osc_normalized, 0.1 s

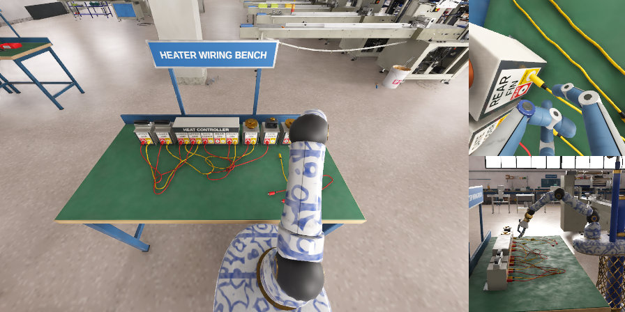R 682 -207 60, 46 -1 -89, -89 -2 -46, 26, tips 0 28 102, 15 9 147, -15 9 146. Base. Head 0 49. Camera 19 151 712, 66 0 -75, 0 -100 0

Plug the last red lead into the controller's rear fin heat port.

[-0.041, 0.000, 0.037, 0.000, 0.000, 0.000, 0.63, 0.000, 0.000, 0.000, 0.000, 0.000, 0.000, 0.000, 0.000, 0.000, 0.000, 0.000, 0.000, 0.000, 0.000]
